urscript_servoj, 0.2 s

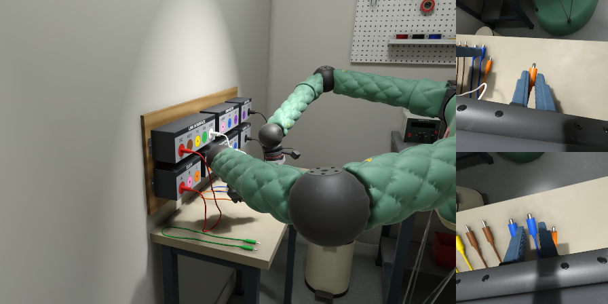R joints 98 29 -112 109 -75 74 -106, 648 -16 815, -24 0 -97, -1 100 0, 22. L joints 86 51 -97 104 -56 76 -142, 681 177 845, -43 -46 -78, 0 86 -50, 12. Torso joints 582. Base. Camera 424 1116 1321, 34 -89 -30, -93 -36 1
servoj([1.7139, 0.5024, -1.9512, 1.9012, -1.3140, 1.2896, -1.8476]) # right
rq_move(205) # right
servoj([1.5004, 0.8962, -1.6969, 1.8145, -0.9815, 1.3277, -2.4769]) # left
rq_move(228) # left
set_torso([0.582])
set_base([0.000, 0.000, 0.0000])

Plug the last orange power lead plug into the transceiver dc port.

servoj([1.6981, 0.4993, -1.9585, 1.8961, -1.3311, 1.2791, -1.8467]) # right
rq_move(255) # left
set_base([0.000, 0.000, 0.0005])
